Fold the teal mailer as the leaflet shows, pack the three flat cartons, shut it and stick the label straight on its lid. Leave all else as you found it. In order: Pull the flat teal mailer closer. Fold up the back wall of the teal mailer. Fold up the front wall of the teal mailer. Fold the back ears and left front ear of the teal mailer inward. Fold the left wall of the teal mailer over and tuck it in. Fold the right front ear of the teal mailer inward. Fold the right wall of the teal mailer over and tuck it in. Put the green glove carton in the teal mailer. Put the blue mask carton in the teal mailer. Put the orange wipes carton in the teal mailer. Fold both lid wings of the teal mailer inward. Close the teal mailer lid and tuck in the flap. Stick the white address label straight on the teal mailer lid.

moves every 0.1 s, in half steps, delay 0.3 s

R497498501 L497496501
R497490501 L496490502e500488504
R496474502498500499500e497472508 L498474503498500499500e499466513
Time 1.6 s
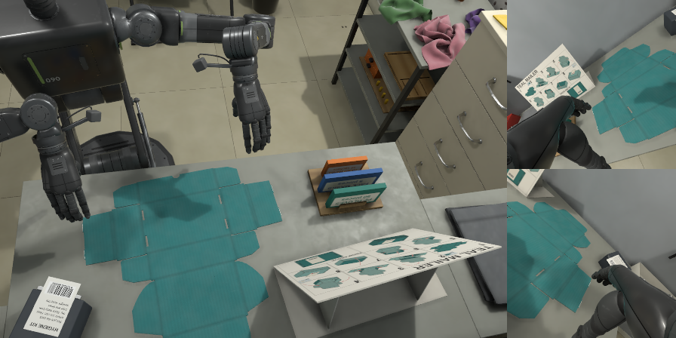C559 R416722357500600500533500406096t515488623i521606624m504606625r487607622l472604602e334678349 L513704397500600500467500594096t515512623i521394624m504394625r487393622l472396602e523697484

R498454503e496452514 L497454505e497446515
R497444505e495442516 L495442504e498442506
R498448503e495448516 L496446502e498456496
R497456501e496450514 L498454499e497464493
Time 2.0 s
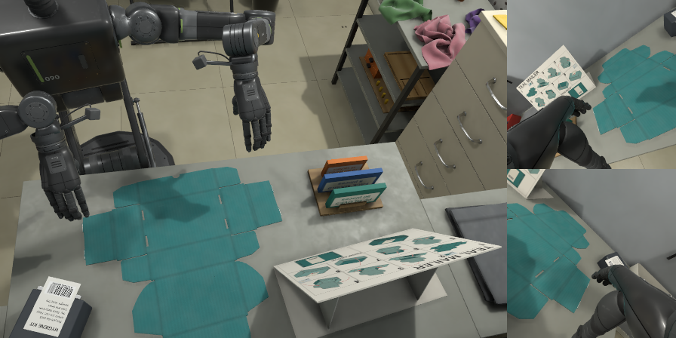C559 R416717357500600499533499406096t515488623i521606624m504606625r487607622l472604602e334673351 L513700397500600500467500594096t515512623i521394624m504394625r487393622l472396602e523692486

R499460497e496452514 L499458497e496464495
R499470497e494458513 L498468496e495460504
R497484498502500501500e497474508 L498484496e496468507
L498498499502500501500e498486506
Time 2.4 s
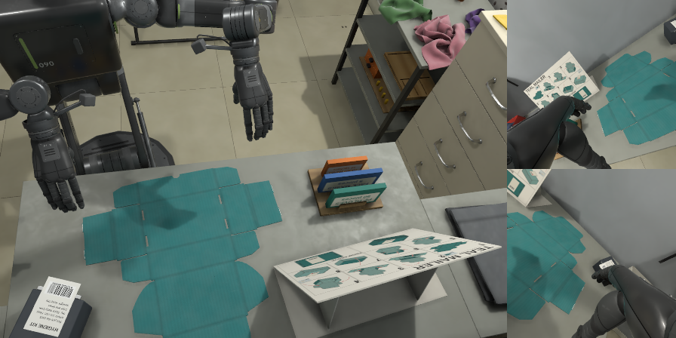C559 R416708357500600499534499406096t515488623i521606624m504606625r487607622l472604602e333665353 L513691398500600499467501594096t515512623i521394624m504394625r487393622l472396602e522685485

R497502501
L498496499500500500500
hold
hold
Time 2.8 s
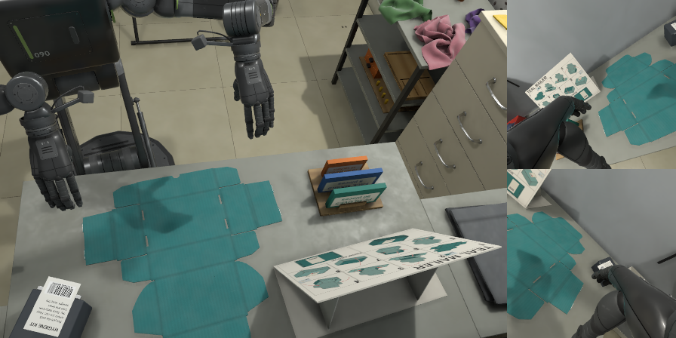C559 R416706357499600500534500406096t515488623i521606624m504606625r487607622l472604602e332660355 L513689397499600500467499594096t515512623i521394624m504394625r487393622l472396602e522679486

B499502499
B496508497
B492518494
B488528490
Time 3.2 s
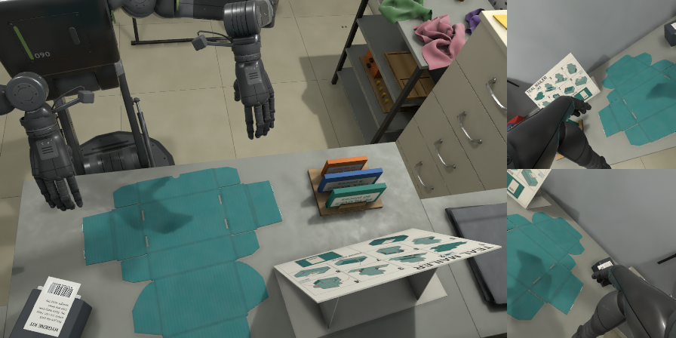C559 R416706357499600500533500406096t515488623i521606624m504606625r487607622l472604602e332660355 L513688397500600500467500594096t515512623i521394624m504394625r487393622l472396602e522680486

B484538487
B481546484
B478553482
B476557480
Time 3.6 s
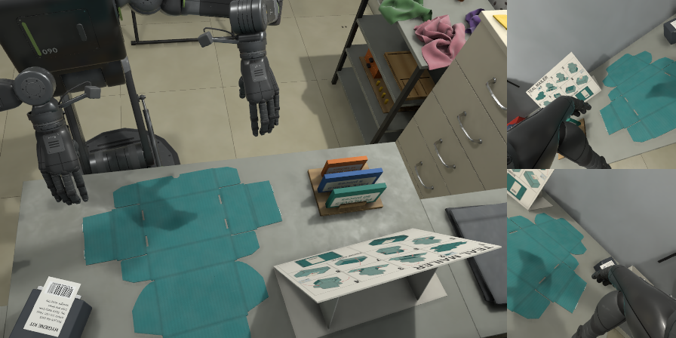C559 R419706362500600500532500405096t515488623i521606624m504606625r487607622l472604602e336660360 L518688400500600500469500595096t515512623i521394624m504394625r487393622l472396602e527679488

L499498502 B475560479
B474563477
B474562478
B475561479
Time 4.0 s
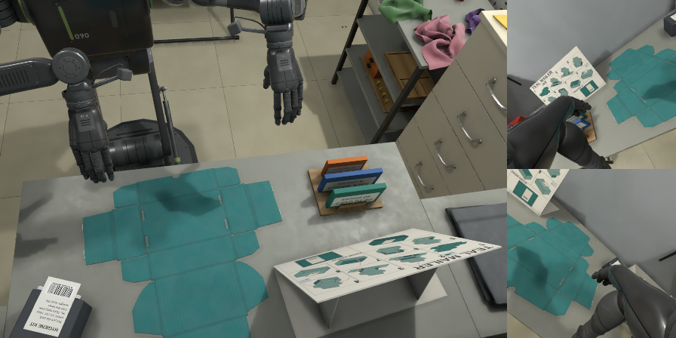C559 R434706379499600500526500403096t515488623i521606624m504606625r487607622l472604602e351660383 L535688411500600500474500597096t515512623i521394624m504394625r487393622l472396602e551679498

B477556480
B479550482
B482543485
B485536488
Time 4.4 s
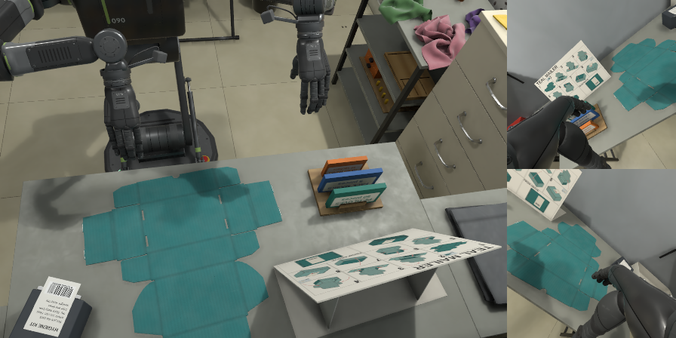C559 R450706394499600500520500402096t515488623i521606624m504606625r487607622l472604602e366660403 L552688420500600500480500598096t515512623i521394624m504394625r487393622l472396602e573679506

B489526491
B493516494
hold
hold
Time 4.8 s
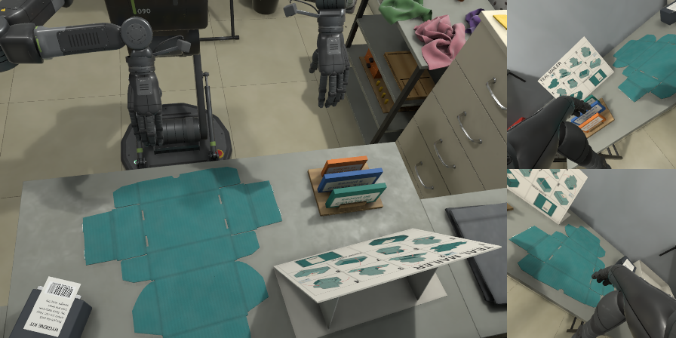C559 R459706402499600500516500401096t515488623i521606624m504606625r487607622l472604602e374660413 L562688425500600500484500599096t515512623i521394624m504394625r487393622l472396602e584680509

hold
hold
hold
hold
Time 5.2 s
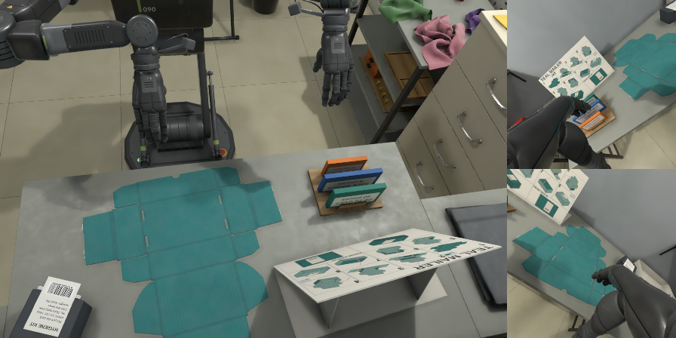C559 R460706403499600500516500401096t515488623i521606624m504606625r487607622l472604602e377660417 L563688425500600500484500599096t515512623i521394624m504394625r487393622l472396602e588680510

hold
hold
hold
E489502
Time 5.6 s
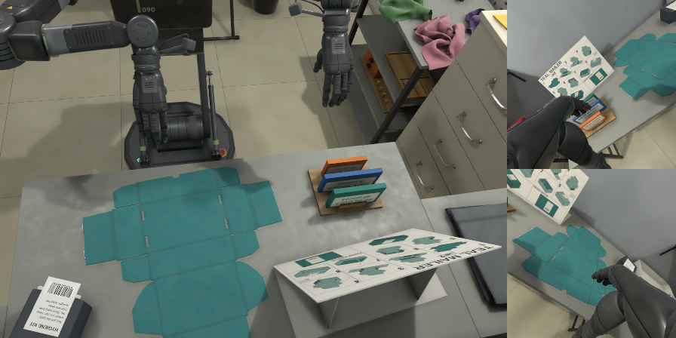C559 R460706403499600500516500401096t515488623i521606624m504606625r487607622l472604602e378660416 L563688425500600500484500599096t515512623i521394624m504394625r487393622l472396602e588679510

E469506
R499498502 L499498502 E450509
E447510
E462507
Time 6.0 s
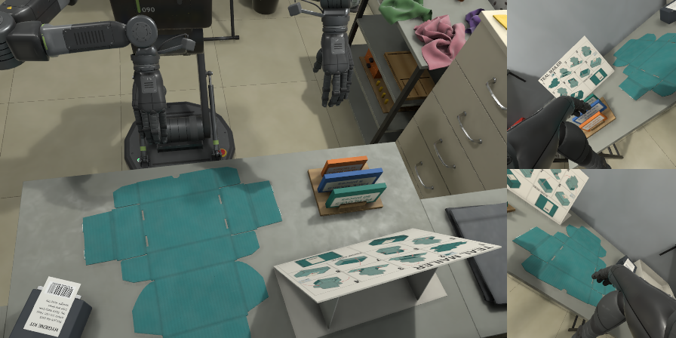C559 R460706403499600500516500401096t515488623i521606624m504606625r487607622l472604602e377660416 L563688425500600500484500599096t515512623i521394624m504394625r487393622l472396602e588679510

hold
hold
hold
hold
